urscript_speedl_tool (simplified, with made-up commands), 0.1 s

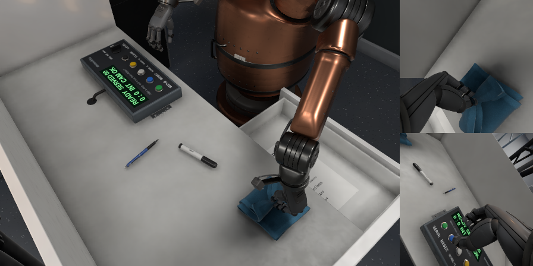R -142 603 873, 0 100 -1, -60 -1 -80, 35, tips 13 16 104, 18 63 106, 3 64 105, -11 64 102. L 157 754 383, -32 86 39, -55 -51 66, 1, tips 13 -27 105, 16 -41 105, 3 -40 105, -11 -39 102. Camera 1542, -4 77 64, 100 5 0

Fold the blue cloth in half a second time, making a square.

right: speedl(in_tool([0.000, 0.000, 0.000, 0.00, 0.00, 0.00]), a=5)
right: rq_move(144)
right: set_thumb([0.000, 0.000, 0.000])
right: set_index([0.000, 0.000, 0.000])
right: set_middle([0.000, 0.000, 0.000])
right: set_ring([0.000, 0.000, 0.000])
left: speedl(in_tool([0.000, 0.000, 0.000, 0.00, 0.00, 0.00]), a=5)
left: rq_move(255)
left: set_thumb([-0.013, 0.136, 0.045])
left: set_index([0.011, -0.135, 0.035])
left: set_middle([-0.003, -0.112, 0.022])
left: set_ring([-0.005, -0.081, 0.010])
